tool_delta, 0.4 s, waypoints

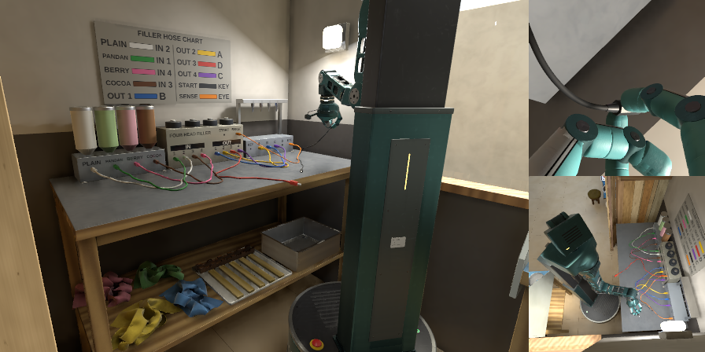R 309 132 1405, 29 70 65, 28 -71 64, 20, tips 0 29 106, 11 6 149, -11 6 149. Base. Camera 298, 0 25 97, 100 -1 0

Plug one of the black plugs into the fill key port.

R519493486498535466499t500500501i478487483m522487483 B500500500
